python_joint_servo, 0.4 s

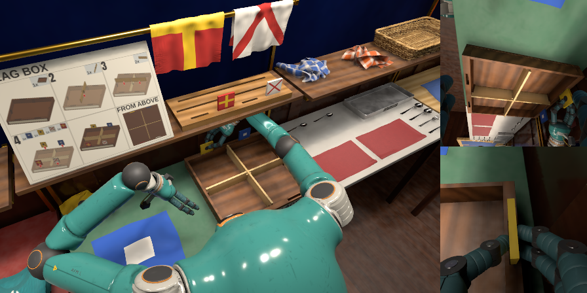R joints 76 38 -31 38 96 -84 5, 651 -183 875, 5 69 -72, 100 -3 4, 2, tips 0 -10 145, 12 9 146, -12 8 146. L joints 70 59 -27 136 91 -87 -82, 360 76 1024, 15 -49 -86, 98 21 5, 126, tips 0 75 145, 12 -74 147, -12 -74 147. Torso joints 451. Base. Camera -167 224 1795, 61 -34 -71, -48 -88 2
right.servo_j([1.329, 0.671, -0.537, 0.666, 1.683, -1.466, 0.080])
right.gripper.move(0.002)
right.move_thumb(0.000, -0.010, 0.145)
right.move_index(0.012, 0.009, 0.146)
right.move_middle(-0.012, 0.008, 0.146)
left.servo_j([1.214, 1.025, -0.477, 2.378, 1.580, -1.523, -1.438])
left.gripper.move(0.126)
left.move_thumb(0.000, 0.075, 0.145)
left.move_index(0.012, -0.074, 0.147)
left.move_middle(-0.012, -0.074, 0.147)
torso.move(0.451)
base.move(0.000, 0.000, 0.000)

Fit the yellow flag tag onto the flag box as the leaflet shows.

right.servo_j([1.328, 0.671, -0.537, 0.666, 1.683, -1.466, 0.080])
right.gripper.move(0.009)
right.move_thumb(0.000, -0.014, 0.145)
right.move_index(0.012, 0.013, 0.146)
right.move_middle(-0.012, 0.013, 0.147)
